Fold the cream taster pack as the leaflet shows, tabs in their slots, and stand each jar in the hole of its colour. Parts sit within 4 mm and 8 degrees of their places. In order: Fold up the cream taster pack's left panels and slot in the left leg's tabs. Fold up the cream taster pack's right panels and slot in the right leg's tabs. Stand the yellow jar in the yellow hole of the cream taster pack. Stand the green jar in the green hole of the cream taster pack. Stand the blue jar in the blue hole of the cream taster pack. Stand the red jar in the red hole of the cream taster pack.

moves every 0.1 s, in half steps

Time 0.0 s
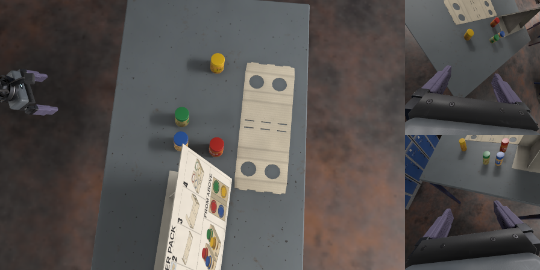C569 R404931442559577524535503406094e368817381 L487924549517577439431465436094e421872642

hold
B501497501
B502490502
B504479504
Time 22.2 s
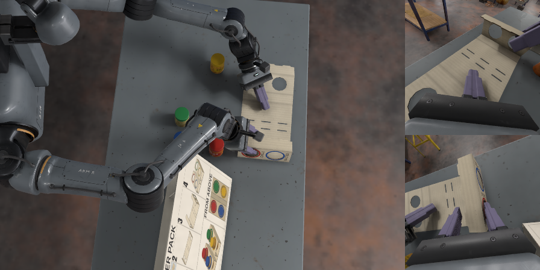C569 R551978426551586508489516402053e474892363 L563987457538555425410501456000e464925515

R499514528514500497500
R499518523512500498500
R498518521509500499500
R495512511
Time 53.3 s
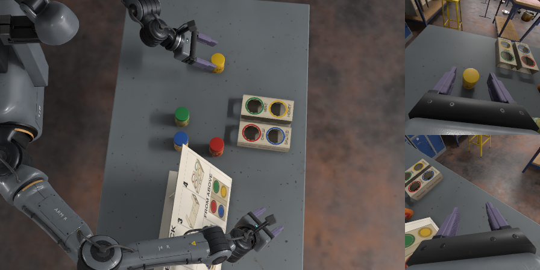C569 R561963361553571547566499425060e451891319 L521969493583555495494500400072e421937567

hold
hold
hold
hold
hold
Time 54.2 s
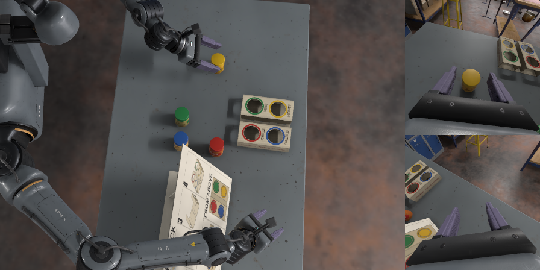C569 R561963360554571546565500424060e451891319 L525974493584555495495499400072e423938566

L517526501501500498460
L508516501500500500460
L503508499
L500504500500500500460
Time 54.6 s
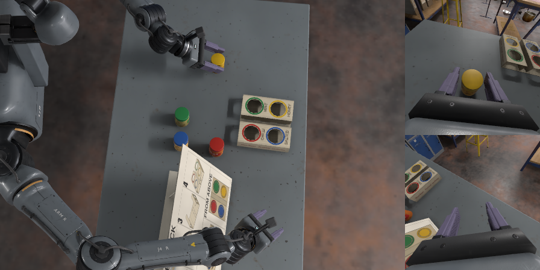C569 R561963360554571546565500424060e451891319 L528978493584554495494500400050e424939564

L500500500500500500460
L500500500500500500490
L500500500500500500490
L500500500500500500490
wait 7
L502500501
hold
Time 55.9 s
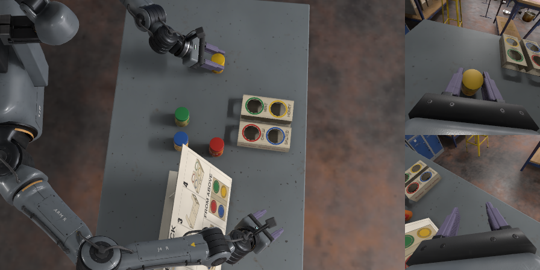C569 R561963360554571546565500424060e451891319 L528978493584554495494500400043e424939564

hold
hold
L500480500
L503460497
L516444487500502500500
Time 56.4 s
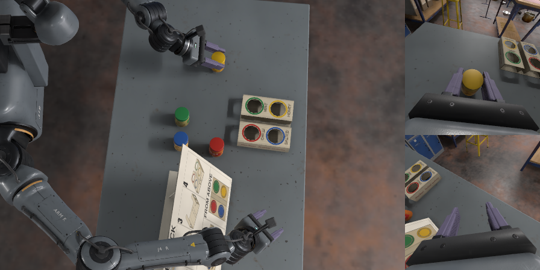C569 R561963360554571546565500424060e451891319 L528974493584554495494500400043e424939564

L531440474500504500500
L551456456500506500500
L568480442500508500500
L575494436500508500500
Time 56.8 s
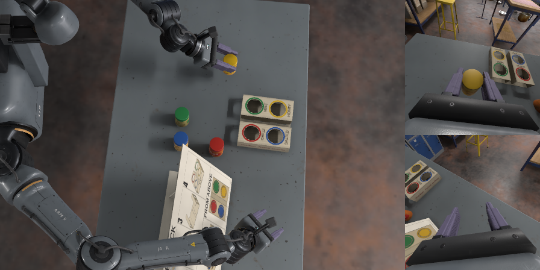C569 R561963360554571546565500424060e451891319 L539965484583554491490500401043e435940555

L575498436500508500500
L575498436500510500500
L575498436498510499500
L575498436499510497500
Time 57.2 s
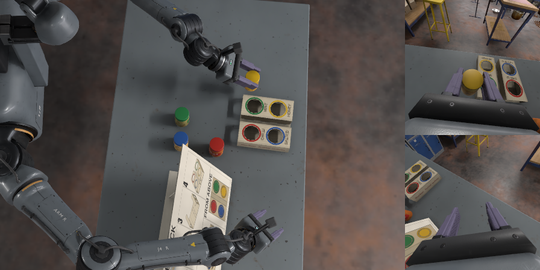C569 R561963360554571546565500424060e451891319 L554965471582555486484500401043e448939541

L574500438501510498500
L568500442500508500500
L560500449500508500500
L546502463
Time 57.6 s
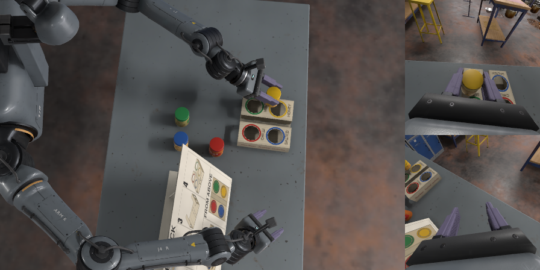C569 R561963360554571546565500424060e451891319 L571965457581555480476499403043e458934525

L532504476
L515504489
L503502497
hold
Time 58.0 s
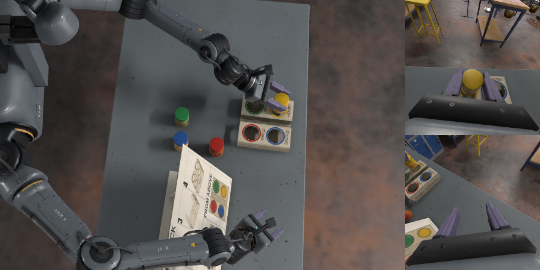C569 R561963360554571546565500424060e451891319 L575965453581554480476500403043e460932520

hold
L500508500
L500516500
L500520500
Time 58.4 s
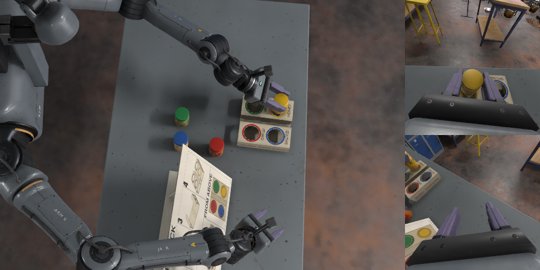C569 R561963360554571546565500424060e451891319 L575967453581554480476500403043e460933520

L499522502
L501526503
L502530501
L501530498
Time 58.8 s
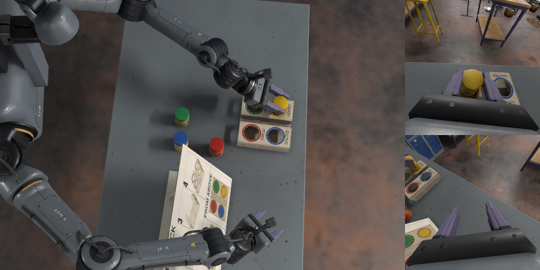C569 R561963360554571546565500424060e451891319 L575972454581554480476500403043e459934519

L500526500
L497518501
L499510502
hold
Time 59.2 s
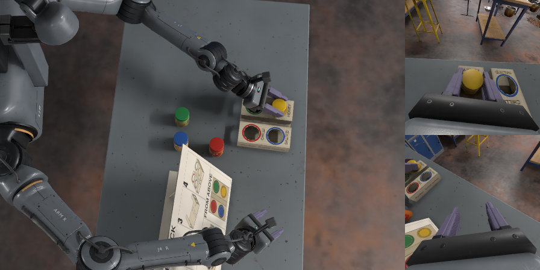C569 R561963360554571546565500424060e451891319 L575977453581554480476500403043e459936518

hold
L500502500500500500517
hold
hold
hold
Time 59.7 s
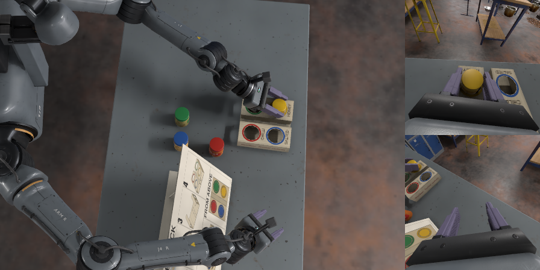C569 R561963360554571546565500424060e451891319 L575978454581554479476499403054e459936518

hold
hold
L500496500
L500484500
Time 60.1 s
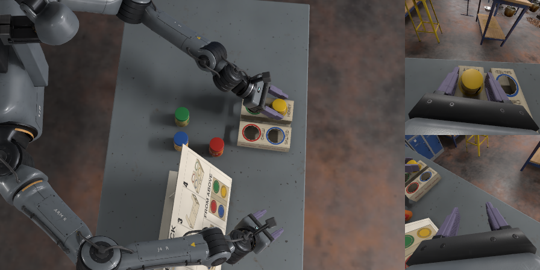C569 R561963360554571546565500424060e451891319 L575977453581554479476500403060e459936518

L496470500e498498510
L478460500e493504523
Re501492503 L457458499500502500500e487506536
L436464497500504500500e478512547
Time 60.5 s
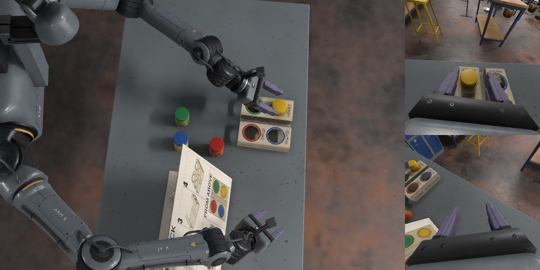C569 R561963360554571546565500424060e451890319 L568968453581554479475500403060e457936523

L417478496500504500512e470520550
L407492494500506500500e466524551
L404498492500508500500e464522550
L405502493500508500500e464520545
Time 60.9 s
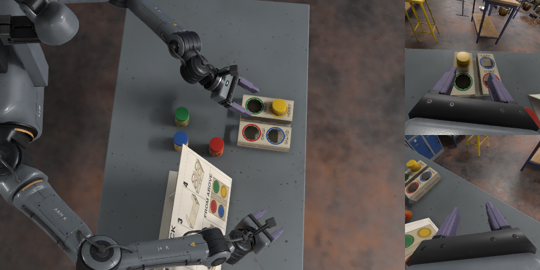C569 R561963360554571546565500424060e451890319 L550966452581554475471500404072e450941535

L405502493500508500500e463518543
L403502494502510501500
L403502494501510503500
L405504493499510502500
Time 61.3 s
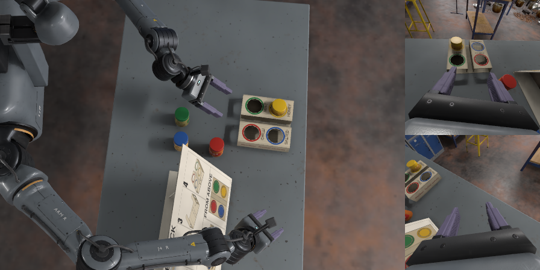C569 R561963360554571546565500424060e451890319 L526966451578554470464500407072e442944544

L405504493500510500500
L404502492500508500500
L405502493500508500500
L414502494500508500500
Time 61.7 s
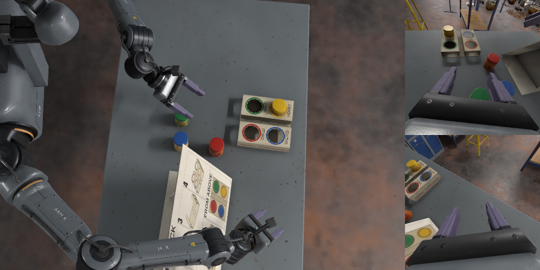C569 R561963360554571546565500424060e451890319 L505966449576554464458500409072e434945552

L424502494499506502500
L447506493
L466510492
L484506496
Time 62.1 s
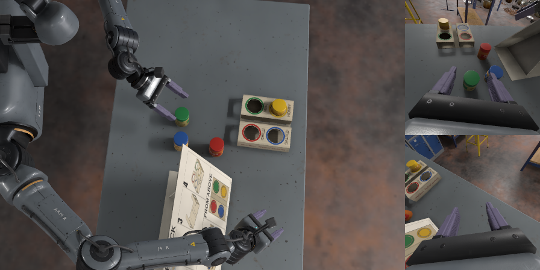C569 R561963360554571546565500424060e451890319 L495968448575554463456500410072e430945555

L496502498
hold
hold
L509516495
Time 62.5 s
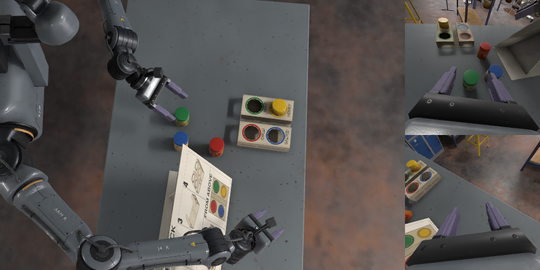C569 R561963360554571546565500424060e451890319 L495968448575554463456500410072e430945555

L519532491
L522538490
L519538491501500498460
L514528493501500498460
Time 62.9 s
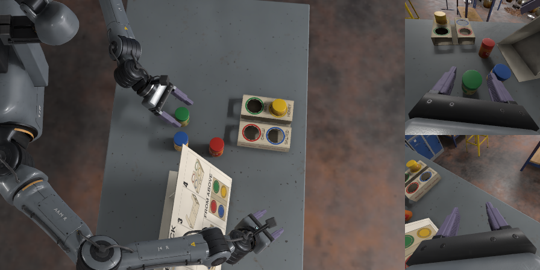C569 R561963360554571546565500424060e451890319 L499976445576554463456500410072e432945553

L508518497500500500460
hold
L500502500500500500460
L500500500500500500460
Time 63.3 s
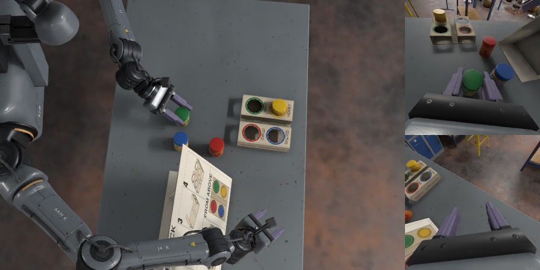C569 R561963360554571546565500424060e451890319 L500978445576554463456500410043e433946552

L501500498500500500490
L501500498500500500490
L500500500500500500490
hold
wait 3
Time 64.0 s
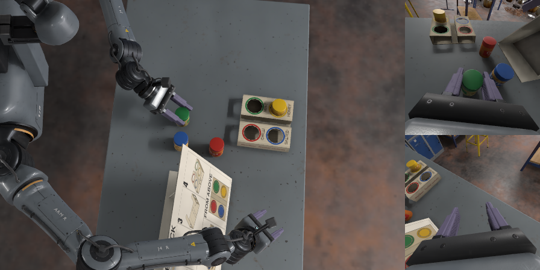C569 R561963360554571546565500424060e451890319 L500978445576554463456500410043e433946552

L500482500
L502462501
L516446502
L533440505500496500500
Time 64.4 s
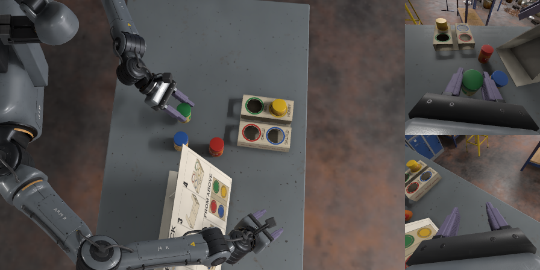C569 R561963360554571546565500424060e451890319 L501971445576554463456500410043e434946552

L560456512500494500500
L583478515500492500500e521506472
L591492516500490500500
L591496516500490500500
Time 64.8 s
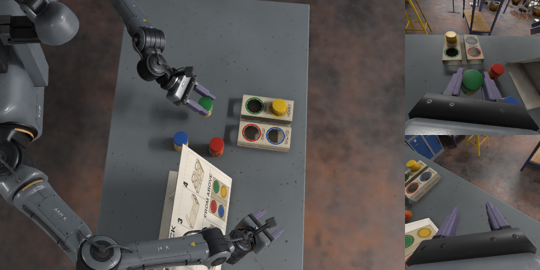C569 R561963360554571546565500424060e451890319 L520965449578554469463500407043e438947546

L591498516500490500500
L593498517500490500500
L593498517498490499500
L591498516498492499500
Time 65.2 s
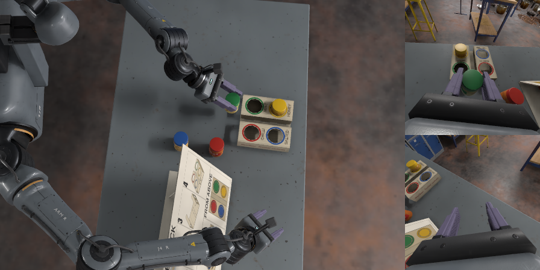C569 R561963360554571546565500424060e451890319 L541965453580555474470499405043e445943540

L583500515501492498500
L574500514501492498500
L557502509
L536504507
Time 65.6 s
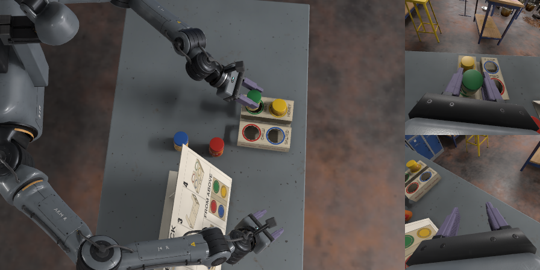C569 R561963360554571546565500424060e451890319 L555965455581554477473500404043e451940534

L517504505
hold
hold
hold
L500508500
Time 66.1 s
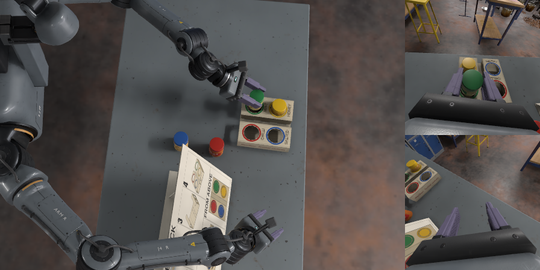C569 R561963360554571546565500424060e451890319 L557965456581554477473500404043e452939533

L500516500
L500520500500498500500
L499522502
L500528500
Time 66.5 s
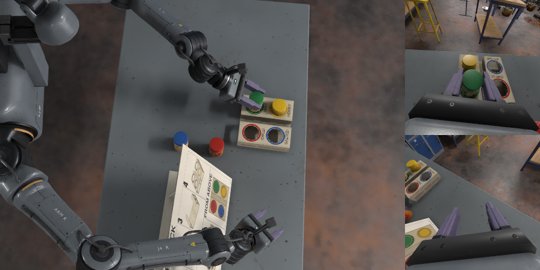C569 R561963360554571546565500424060e451890319 L557969456581554478474500403043e451940533

L502530501
L500528500
L500526500
L500518500
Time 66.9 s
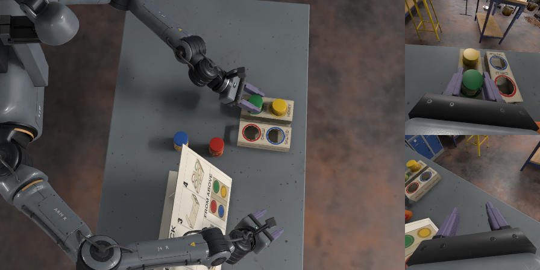C569 R561963360554571546565500424060e451890319 L557976456581554478474500403043e450941533

L498510499
hold
hold
L500502500500500500517
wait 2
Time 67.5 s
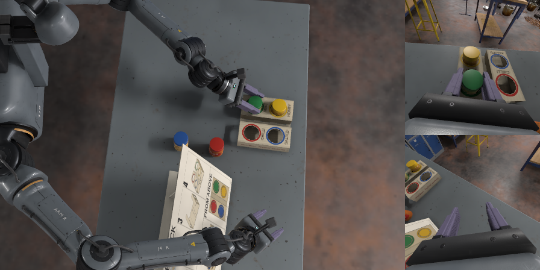C569 R561963360554571546565500424060e451890319 L557977456581554478474500403043e450942533

hold
hold
hold
L500496500
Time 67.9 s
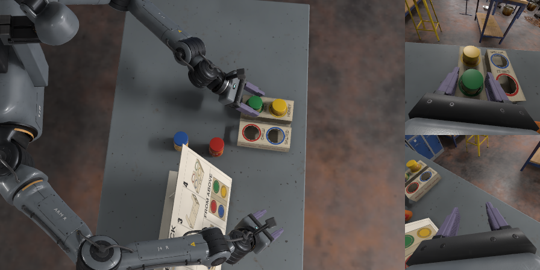C569 R561963360554571546565500424060e451890319 L557978456581554478474500403060e450942533

L500484500e498502499
L496470500
L478458491500502500500
L457452484502504501500
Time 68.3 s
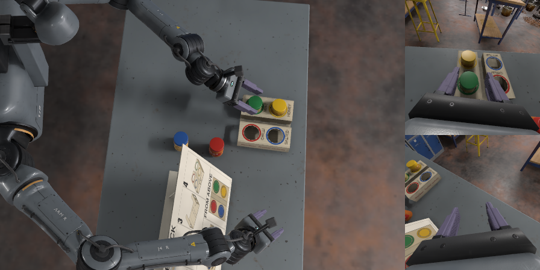C569 R561963360554571546565500424060e451890319 L553970454581554477473500404060e450942534

L430466471502508501500
L410482460500512500512
R498500499 L400494458499514502500
L399498457499516502500
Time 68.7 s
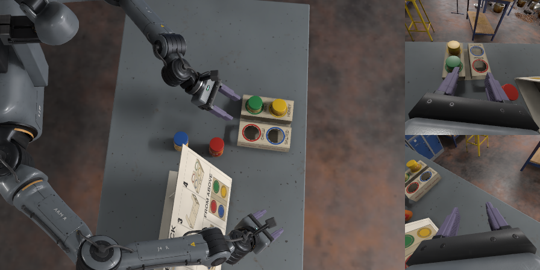C569 R561963360554571546565500424060e451890319 L533966446578554470464500407060e446944538

L401500456500518500500e474520515
L399502456500518500500
L397502455500518500500
L401502456500518500500
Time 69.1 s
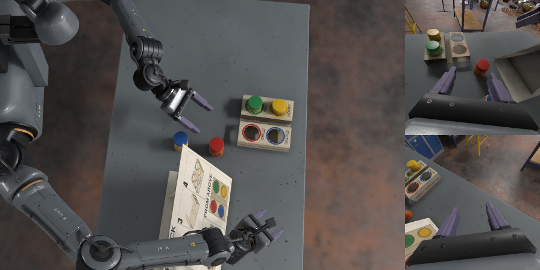C569 R561963360554571546565500424060e451890319 L510966436574554460452500412072e441948541

L410502460500516500500
L421502465500514500500
L443506470500510500500
L465508475
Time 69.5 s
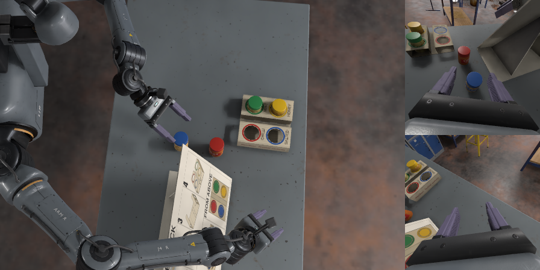C569 R561963360554571546565500424060e451890319 L495967429570554453444500417072e439949542

L484504487499502502500
hold
L500502500
hold
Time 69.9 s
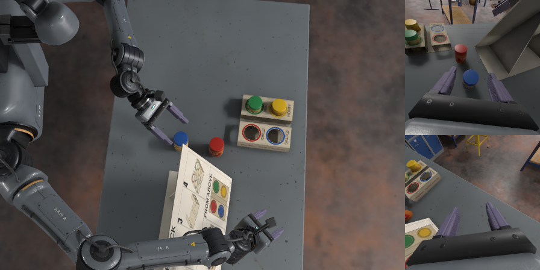C569 R561963360554571546565500424060e451890319 L494968428569555453444500417072e439950541

hold
L509514495
L517530490
L521538487
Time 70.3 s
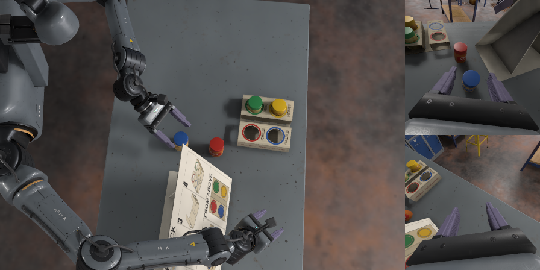C569 R561963360554571546565500424060e451890319 L496972426569555453444500417072e440949540

L518538488501500498460
L512530492501500498460
L507518494500500500460
L503508497
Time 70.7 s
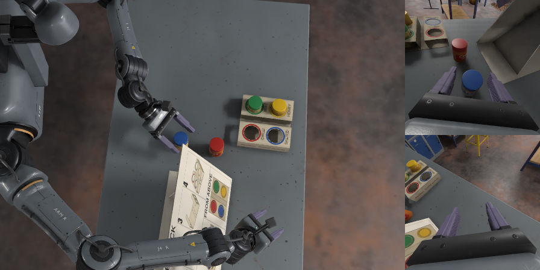C569 R561963360554571546565500424060e451890319 L499978424570554453444500417072e441949539

hold
hold
hold
L500500500500500500460
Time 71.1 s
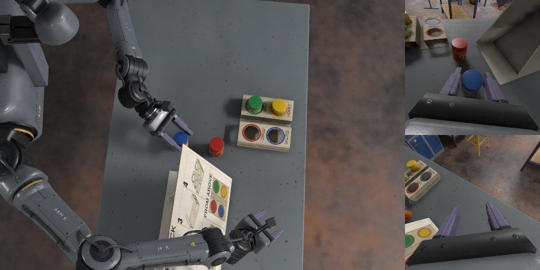C569 R561963360554571546565500424060e451890319 L499978424569554453444500417050e441949539

L500500500500500500460
L500500500500500500490
L500500500500500500490
L500500500500500500490
L500496500
L500480500
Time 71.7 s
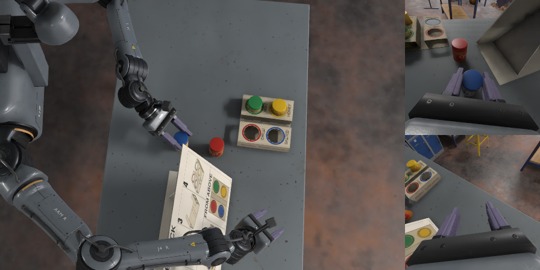C569 R561963360554571546565500424060e451890319 L499978424570554453444500417043e441949539

L500460500
L503438499500498500500
L509426499500494500500e499522467
L535430504500486500500
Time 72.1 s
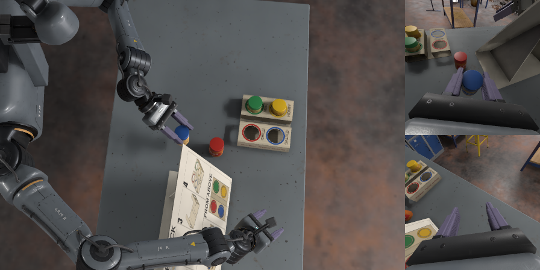C569 R561963360554571546565500424060e451890319 L501963425571554455446500416043e441951535

L564442507500482500500
L588466508500478500500
L598488509500476500500
L601496508500474500500
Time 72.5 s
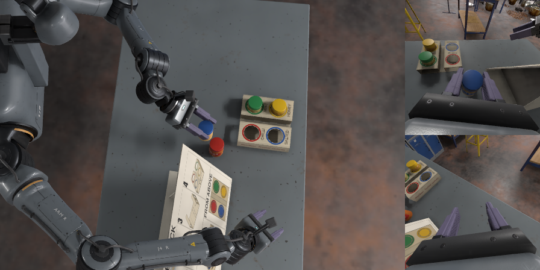C569 R561963360554571546565500424060e451890319 L520957426577555468462500408043e447950524

L600498509498474499500
L600500509498474499500
L602500510501474498500
L600498509501474498500
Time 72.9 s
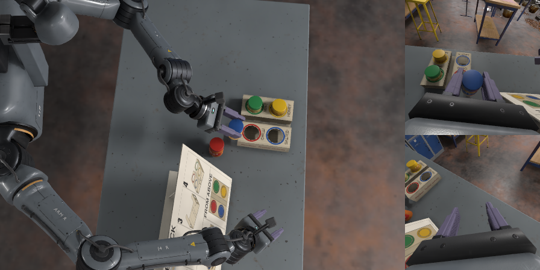C569 R561963360554571546565500424060e451890319 L540957428582555482479500402043e456942517

L600498509500474500500
L600500509500476500500
L598502510501478498500e524460437
L585512510501480498500
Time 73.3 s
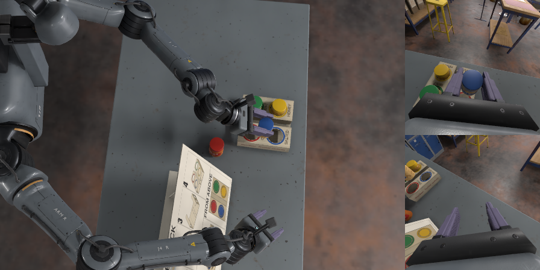C569 R561963360554571546565500424060e451890319 L564958431584555499499500400043e462932504

L569526507501484498500
L542532504499490497500
L516532502
L504522502
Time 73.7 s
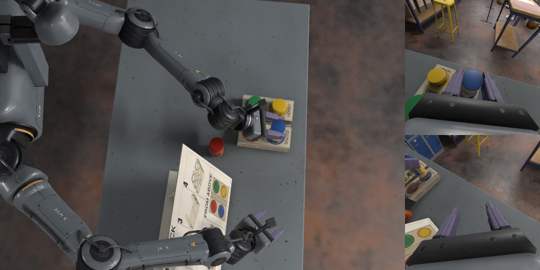C569 R561963360554571546565500424060e451890319 L572964431584554504505500400043e464929494

L501508503
hold
hold
L502508501
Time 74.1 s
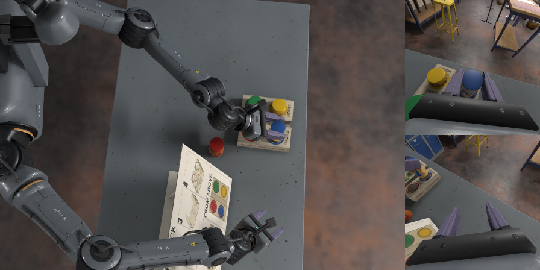C569 R561963360554571546565500424060e451890319 L572965431584554504505500400043e464929494

L501516503
L501520503
L502522501
L500526500
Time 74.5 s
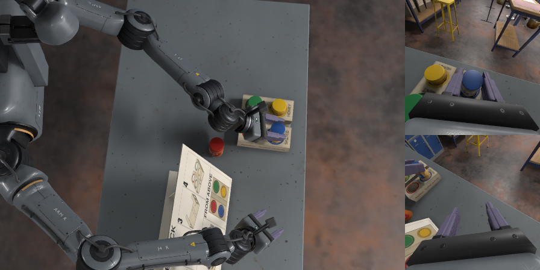C569 R561963360554571546565500424060e451890319 L572970432584554504505500400043e463930493

L498530499
L499528497
L500526500
L500518500
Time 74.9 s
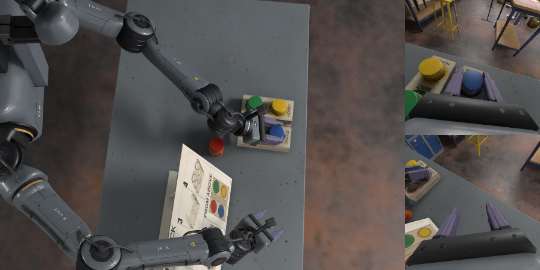C569 R561963360554571546565500424060e451890319 L572976432584554504505500400043e462931492

L500510500
L500504500
hold
hold
L500502500502500501517
